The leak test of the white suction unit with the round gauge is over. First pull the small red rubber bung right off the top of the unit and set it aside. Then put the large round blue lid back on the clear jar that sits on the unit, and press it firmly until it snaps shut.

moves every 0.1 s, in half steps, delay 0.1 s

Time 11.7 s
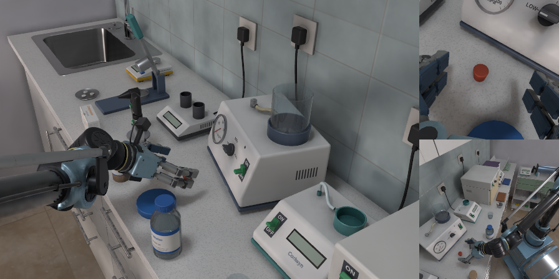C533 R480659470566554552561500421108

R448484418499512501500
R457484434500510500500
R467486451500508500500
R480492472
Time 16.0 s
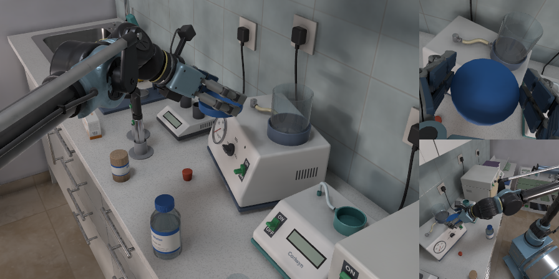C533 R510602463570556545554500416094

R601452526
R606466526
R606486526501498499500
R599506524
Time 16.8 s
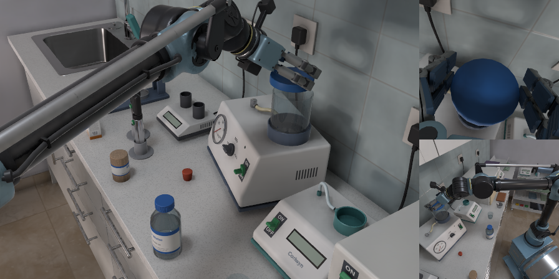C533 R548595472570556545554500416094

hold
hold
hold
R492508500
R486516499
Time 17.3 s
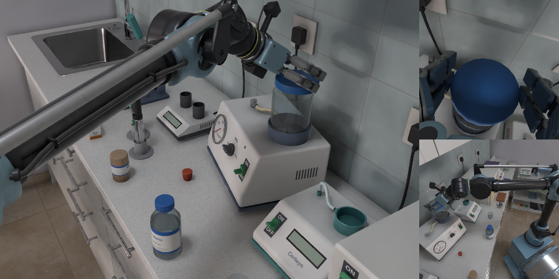C533 R550596472570555545554500416094

R486520499
R492518500
R496518501
R496516501
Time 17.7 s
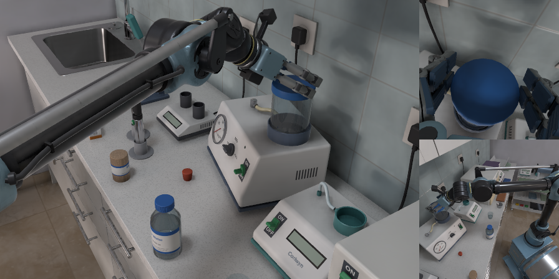C533 R548600472570555545554500416094

hold
R499516501
hold
hold
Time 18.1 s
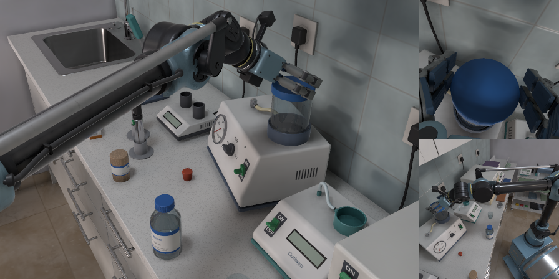C533 R548600471571554546555499416094

R499508501500500503526
R499504501
hold
R496492501
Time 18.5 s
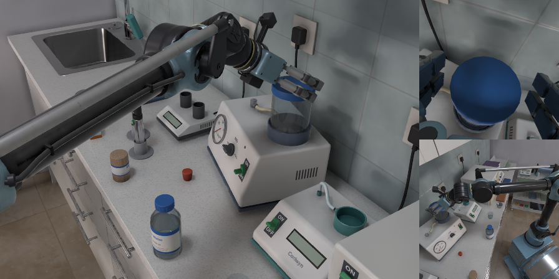C533 R548601471570555546555500416119

R490484498
R479474492
R462460478
R445452466
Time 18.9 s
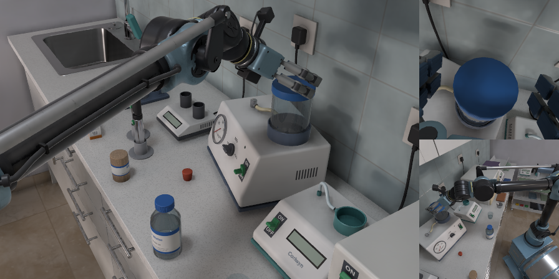C533 R546597470570555546555500416120

R427454455
R418464450
R415470450
R423476453
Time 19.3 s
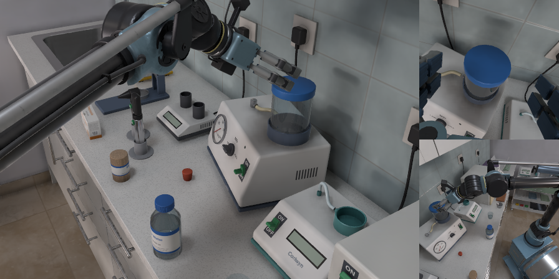C533 R531589461570555546555500416120

R441482467
R459488478
R479492492
hold
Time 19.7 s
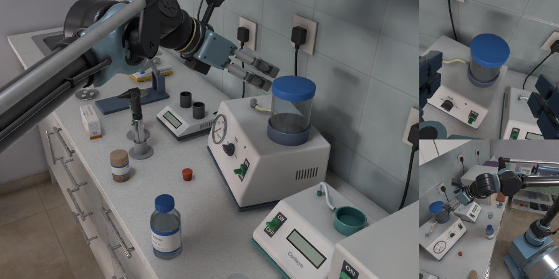C533 R521585454570555546555500416120

hold
R496500501
hold
hold
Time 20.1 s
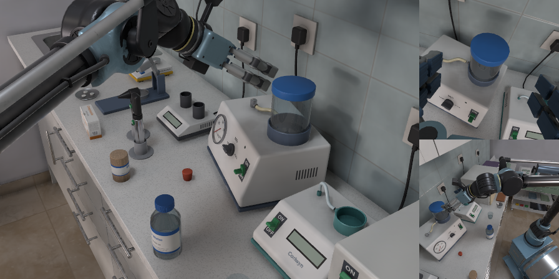C533 R521585454570555546555500416120

hold
hold
hold
hold
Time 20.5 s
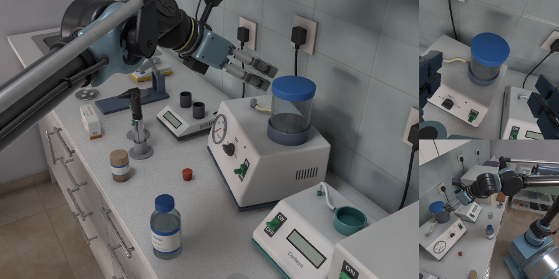C533 R521585454570555546555500416120

done
